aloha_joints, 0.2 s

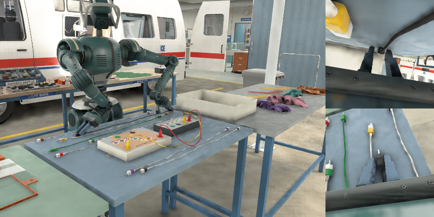R joints 74 20 -138 121 70 -105 28, 212 -278 17, -1 -81 -59, -100 2 -1, 21. L joints 66 65 -129 123 32 -105 -7, 219 454 15, -2 81 -59, -100 -2 1, 25. Torso joints 493. Base. Camera 1469 -1053 523, -64 73 -25, 75 66 2
[1.156, 1.141, -2.247, 2.145, 0.562, -1.824, -0.120, 0.22, 1.298, 0.357, -2.410, 2.104, 1.214, -1.830, 0.495, 0.19, 0.493, 0.000, 0.000, 0.000]

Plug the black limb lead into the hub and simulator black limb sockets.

[1.156, 1.143, -2.247, 2.137, 0.563, -1.815, -0.126, 0.23, 1.301, 0.371, -2.420, 2.106, 1.203, -1.820, 0.485, 0.19, 0.492, 0.000, 0.000, 0.000]
